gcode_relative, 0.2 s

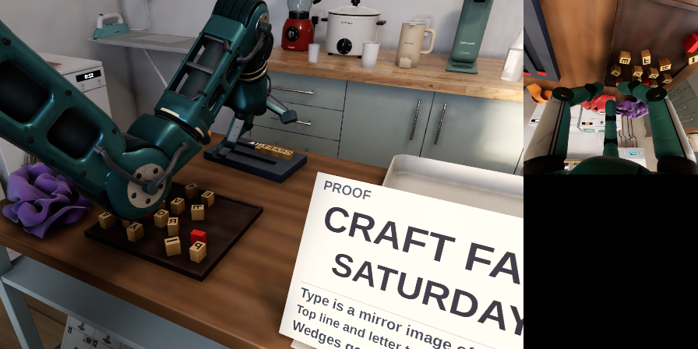R 539 7 125, -7 44 -90, -94 28 21, 26, tips 0 -21 152, 18 11 152, -18 11 152. Base. Camera 1 -355 406, 79 39 -47, 45 -89 2

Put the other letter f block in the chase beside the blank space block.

G91 G1 X-39.2 Y-4.8 Z-20.3 A-0.8 B0.2 C4.4 S26.6
